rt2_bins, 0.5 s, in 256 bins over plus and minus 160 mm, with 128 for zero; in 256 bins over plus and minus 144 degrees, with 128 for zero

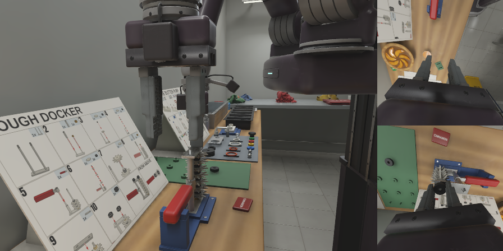R 328 116 168, 0 0 -100, -20 98 0, 29. L 313 420 263, 0 0 -100, -99 11 0, 42. Base. Camera 246 719 326, 16 -97 -19, -99 -16 -2

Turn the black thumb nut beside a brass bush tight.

0 128 128 128 128 128 75 182 128 128 128 128 128 128 141 128 128 128
